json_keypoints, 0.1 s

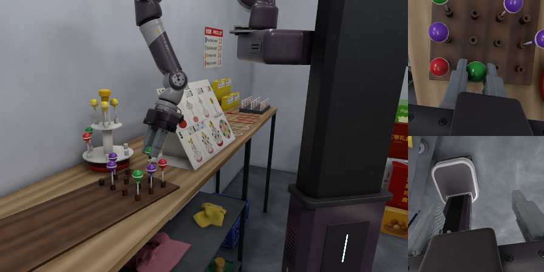R 330 -248 323, 0 0 -100, 0 -100 0, 94. L 82 475 105, -29 37 -89, 80 60 -1, 25. Base. Camera -769 512 401, 93 -22 -28, -22 -98 3
{"right": {"points": [330.0, -248.1, 442.7, 329.7, -191.2, 322.7, 329.7, -305.2, 322.8]}, "left": {"points": [116.1, 431.3, 210.9, 99.6, 488.7, 104.4, 63.9, 461.6, 104.8]}, "base": [0.0, 0.0, 0.000]}

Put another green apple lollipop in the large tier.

{"right": {"points": [329.9, -248.3, 442.8, 329.6, -191.4, 322.7, 329.6, -305.4, 322.9]}, "left": {"points": [116.9, 432.9, 249.5, 90.2, 482.7, 143.2, 74.3, 470.6, 143.4]}}
